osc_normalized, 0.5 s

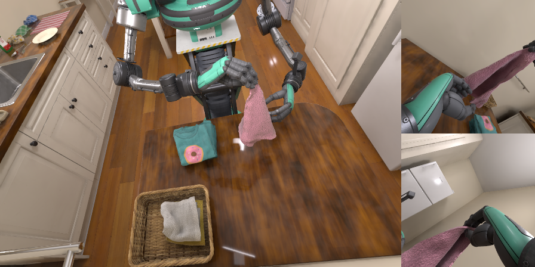R 458 100 1176, 35 82 -46, -22 54 81, 0, tips 15 49 121, 23 57 126, 3 56 126, -13 48 122, -28 51 109. L 406 160 977, 23 -96 -14, -97 -23 0, 25, tips 15 -27 124, 21 -67 126, 4 -67 125, -12 -67 121, -28 -70 109. Base. Camera 853 16 1556, -56 -13 -82, 7 98 -20

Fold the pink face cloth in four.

[0.000, 0.000, 0.000, 0.000, 0.000, 0.000, 1.00, 0.000, 0.000, 0.000, 0.000, 0.000, 0.000, 0.000, 0.000, 0.000, 0.000, 0.000, 0.000, 0.000, 0.000, 0.000, 0.000, -0.003, 0.000, 0.000, 0.000, 0.000, 0.48, 0.000, 0.000, 0.000, 0.000, 0.000, 0.000, 0.000, 0.000, 0.000, 0.000, 0.000, 0.000, 0.000, 0.000, 0.000, 0.000, 0.000, 0.000]
